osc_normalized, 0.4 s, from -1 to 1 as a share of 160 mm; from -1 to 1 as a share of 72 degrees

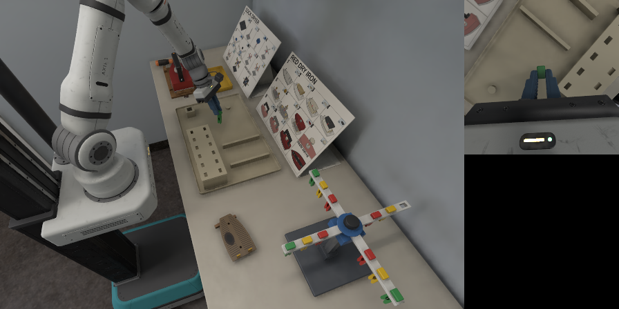R 462 237 133, 25 -27 -93, -71 -70 1, 13. Base. Camera 306 -519 811, 16 60 -78, 95 -31 -4

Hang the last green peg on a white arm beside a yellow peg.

[0.273, -0.604, 0.183, 0.011, 0.007, 0.096, 1.00, 0.000, 0.000, 0.000]
